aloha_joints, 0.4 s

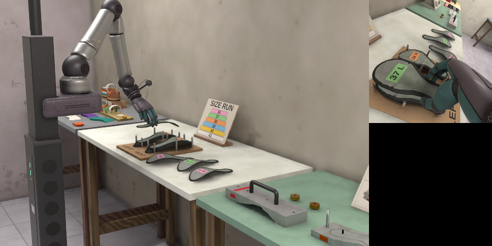R joints -27 44 -3 123 110 -43 5, 421 6 114, 27 -6 -96, -1 -100 6, 42, tips 15 17 124, 24 75 125, 6 73 125, -10 43 56, -22 42 51. Torso joints 781. Base. Camera -618 -2057 601, 50 84 -21, 86 -51 0
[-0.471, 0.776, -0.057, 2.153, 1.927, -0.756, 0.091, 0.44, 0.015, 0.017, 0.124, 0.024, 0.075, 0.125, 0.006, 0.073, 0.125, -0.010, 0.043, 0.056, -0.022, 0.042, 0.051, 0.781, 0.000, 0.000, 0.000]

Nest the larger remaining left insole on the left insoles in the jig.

[-0.467, 0.786, -0.069, 2.156, 1.905, -0.744, 0.107, 0.29, 0.017, 0.044, 0.118, 0.023, 0.061, 0.123, 0.006, 0.062, 0.122, -0.010, 0.044, 0.056, -0.021, 0.042, 0.051, 0.781, 0.000, 0.000, 0.000]
